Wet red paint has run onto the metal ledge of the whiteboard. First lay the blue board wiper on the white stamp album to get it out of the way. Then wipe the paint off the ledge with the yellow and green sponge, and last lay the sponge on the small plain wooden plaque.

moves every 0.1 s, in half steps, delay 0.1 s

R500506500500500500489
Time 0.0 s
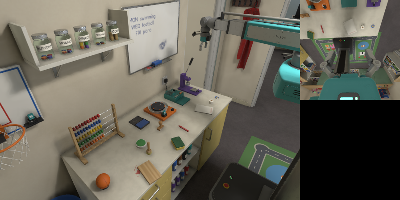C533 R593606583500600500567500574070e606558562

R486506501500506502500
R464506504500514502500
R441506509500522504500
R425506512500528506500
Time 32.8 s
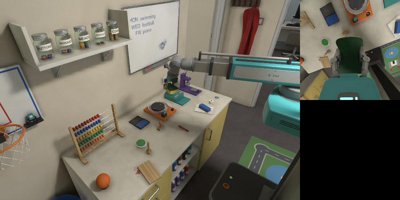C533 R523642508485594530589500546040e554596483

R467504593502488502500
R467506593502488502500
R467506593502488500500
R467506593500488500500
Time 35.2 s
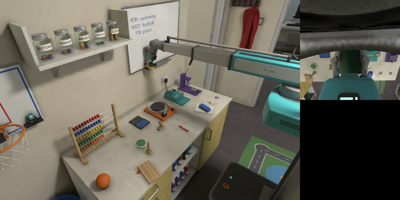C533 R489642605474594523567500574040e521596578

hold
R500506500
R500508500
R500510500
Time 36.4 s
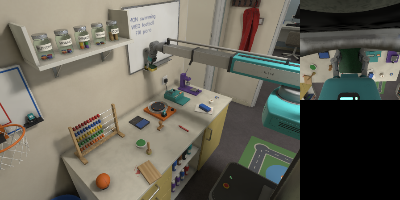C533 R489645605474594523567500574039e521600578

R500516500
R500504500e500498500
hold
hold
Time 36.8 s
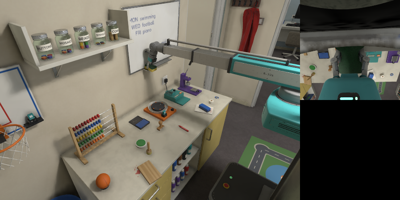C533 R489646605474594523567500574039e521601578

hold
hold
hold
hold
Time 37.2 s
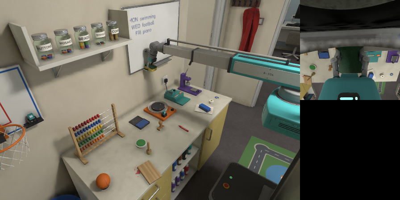C533 R489646605474594523567500574039e521600578

hold
R498506502
R494508506496500496500
R494512510492500492500
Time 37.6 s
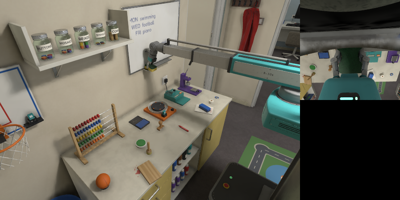C533 R489646605475594522567500574039e521600578

R503510516
R515508525
R521506529500500498500
R519506527
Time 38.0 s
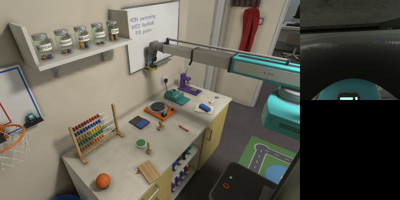C533 R491646608478596519567500574039e520600582

R506506510
R492506494
R483508483
R475508477
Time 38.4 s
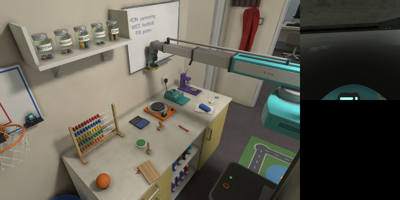C533 R492646609479596519567500574039e521600584

R473506475
R473506473
R477506479
R483506485
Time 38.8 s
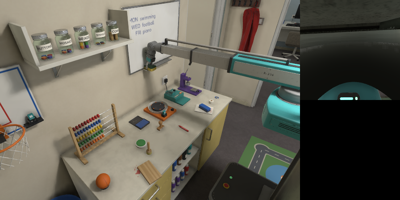C533 R487646604479596520567500574039e517600579

R494506498
R506506510
R515506521
R521506527
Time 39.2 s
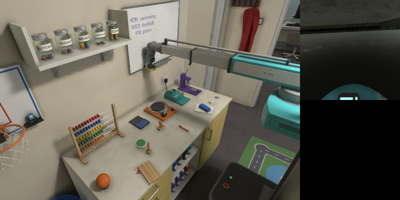C533 R487646604479596520567500574039e516600579

R525506531
R526506533
R524506533
R525506531500500500500
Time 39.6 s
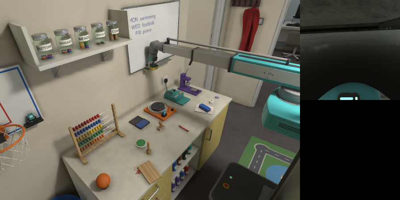C533 R492646610478596519567500575039e521600584

R524506533
R526506533
R525506531
R525506531
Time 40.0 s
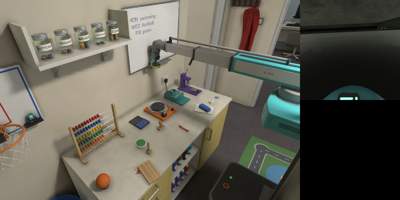C533 R498646616478596519567500575039e526600589

R521506527
R515506521
hold
R502506506
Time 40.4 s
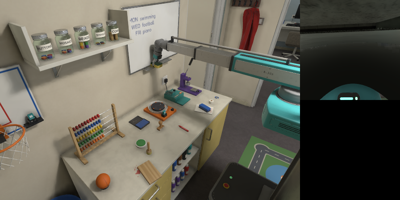C533 R502646620478596519567500575039e530600594

hold
hold
R502498502510500510500
R506490496519500521500
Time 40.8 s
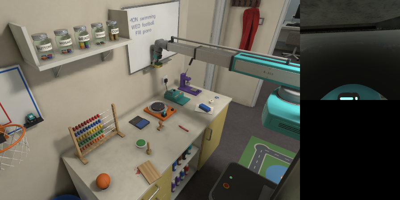C533 R502646621477595520566500575039e530600594

R521488485519500519500
R527492473511500513500
R518498457506502506500
R503502442
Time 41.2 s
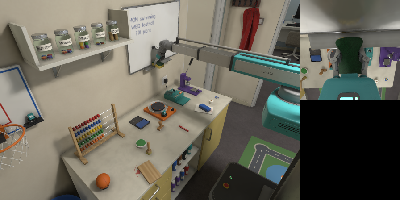C533 R506643616466589530567500575039e539601585

R492506422500502500500
R489506405498504498500
R491506397
R491506397498502500500
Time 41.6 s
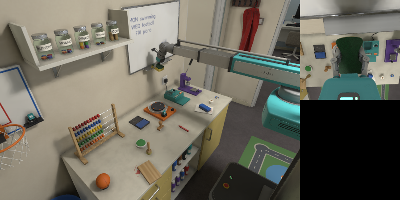C533 R504643598467589531568500573039e539600570

R491508399498504500500
R489508399498504498500
R489508397
R491508399498502498500
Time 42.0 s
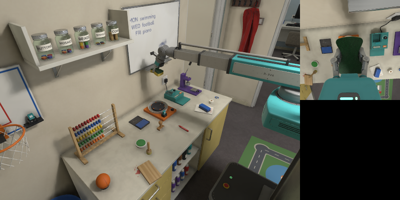C533 R502644576469590531570500571039e537600549

R491508399498504498500
R489508399
R489508399498502500500
R491506399498504500500
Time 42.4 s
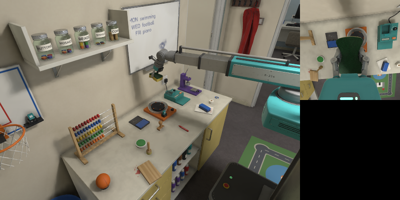C533 R499644554470590531571500570039e535600529

R491506399498504498500
R491506399498502498500
R489508399498502500500
R489508399498504500500
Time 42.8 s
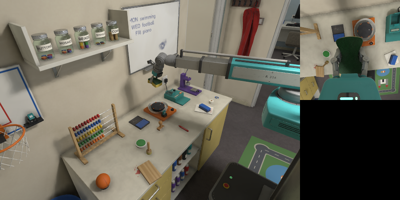C533 R497644532472591530573500568039e534600509

R489506399498504498500
R491506399498502498500
R491508399498502498500
R491508399
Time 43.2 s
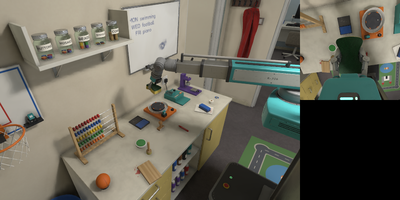C533 R495644509474592530575499566039e531600490

R489508399498504500500
R489506399
R489506399498502498500
R491508399498502498500
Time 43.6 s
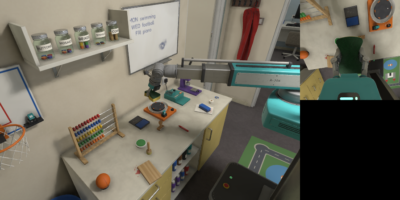C533 R492645487475592530576499564039e529600470

R491506399496504498500
R491506399
R489508399498502500500
R489508399498504500500
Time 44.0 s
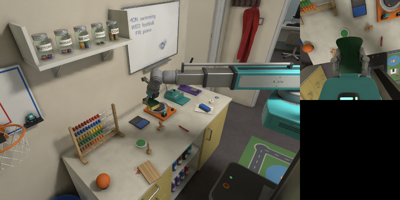C533 R490645465477593529578499563039e526600452

R489508399498504498500
R491508399498502498500
R489508399498502500500
R489506399498504500500
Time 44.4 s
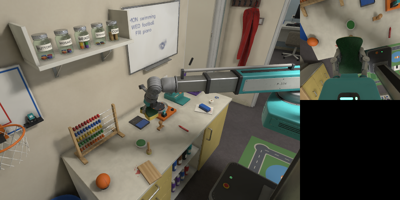C533 R488645442478593529580499561039e523600433

R491506399498504498500
R491508403496502498500
R492508422
R495506446498502500500
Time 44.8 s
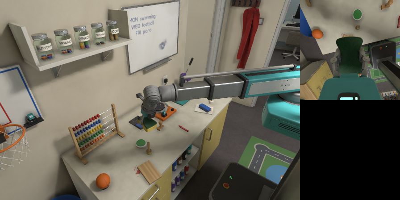C533 R485645421480594528581499559039e520600414

R497506472
hold
R500506500
hold
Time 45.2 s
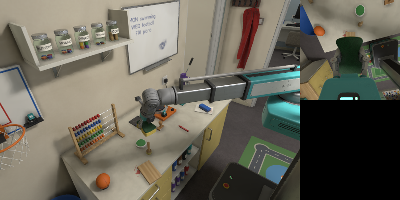C533 R485646416480594528581500558039e518600407

hold
hold
R500508500
R500512500
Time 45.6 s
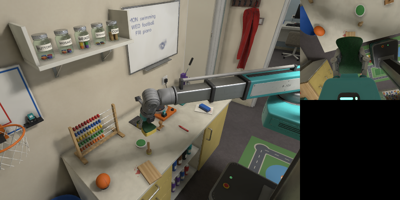C533 R485646416480594528581500558039e519600407

R500520500e500514500
R500528500e500524500
R500536500e500532500
R500544500e500538500
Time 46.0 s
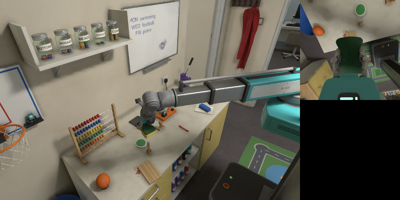C533 R485649416480594528581500558039e519603407

R500550500e500542500
R500556500e498544502
R500562500e496544504
R500562500e498544502
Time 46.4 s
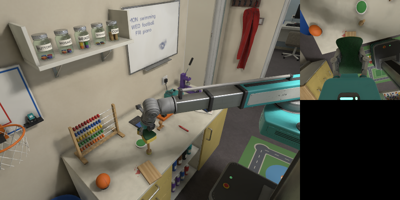C533 R485659416481594527581500558039e518612408

R500562500e498544500
R500560500e500544500
R500562500e500544500
R500560500e500544500
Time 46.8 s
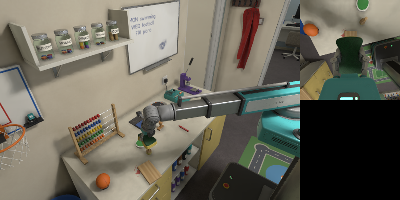C533 R485669416481594527581500558039e518622408

R500560500e500544500
R500560500e500544500
R500560500e500544500
R500560500e500544500
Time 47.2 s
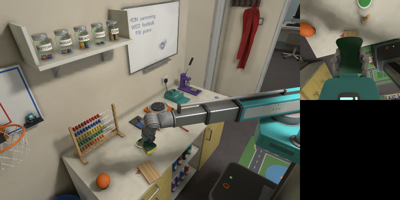C533 R485679416481594527581500558039e518632408

R500562500e500544500
R500562500e500544500
R502562500e500544500
R502562500e500544500
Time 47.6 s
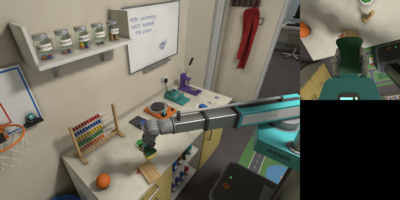C533 R485689416481595527581500558039e518642408

R500562500e500544500
R500560500e498544500
R500560500e500544500
R500560500e500544500
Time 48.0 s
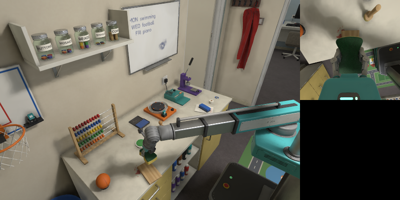C533 R485699416481594527581500558039e518652408

R500562500e498544500
R500562500e498544500
R500560500e500544500
R500560500e500544500
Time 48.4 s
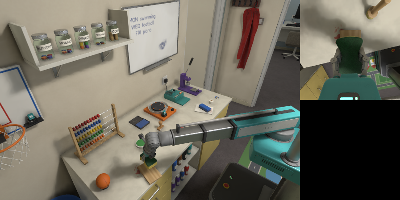C533 R485709416481595527581500558039e518662408

R500560500e500544500
R500558500e500544500
R500556500e500544498
R500552500e502544496
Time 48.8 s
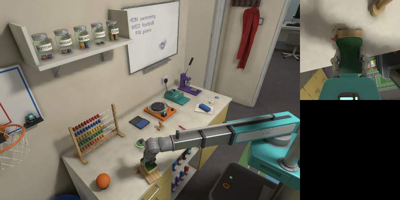C533 R485719416481594527581500558039e518672408

R500542500e502538496
R500530500e502526498
R500520500e500514498
hold
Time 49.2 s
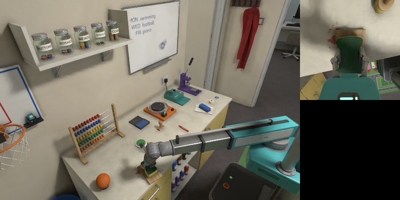C533 R485726416480594528581500558039e518681408

hold
hold
hold
hold
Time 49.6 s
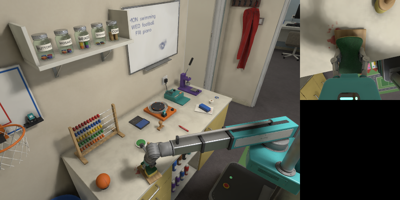C533 R485726416480594528581500558039e518681407

hold
R500508500
hold
R500510500
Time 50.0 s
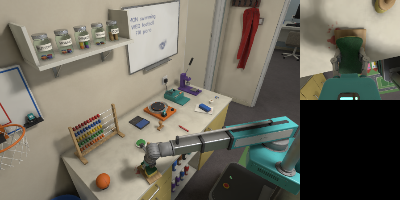C533 R485727416480594528581500558039e518681408

R502510500
R502512500
R500512500
R500512500
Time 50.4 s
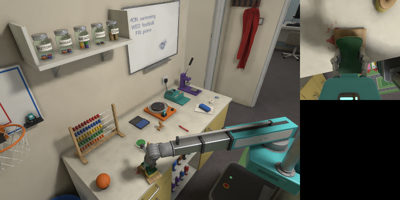C533 R485728416480594528581500558039e519682408

R500514500
R500514500
R500516500
R500506500e500500500
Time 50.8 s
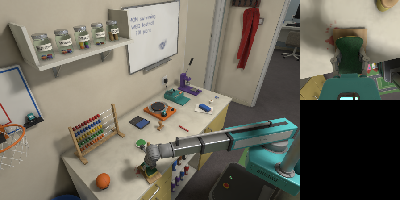C533 R485730416480594528581500558039e519684408

hold
R500502500
hold
hold
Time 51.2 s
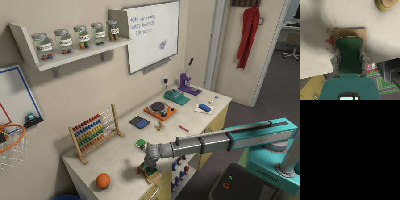C533 R485729416480594528581500558039e519684408

R500504500500500500531
hold
hold
hold
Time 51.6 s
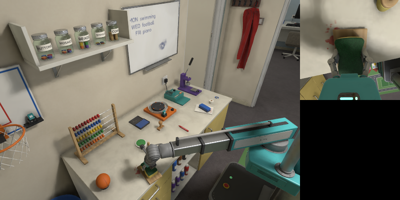C533 R485729416480594528581500558052e519684408

hold
R500506500
hold
hold
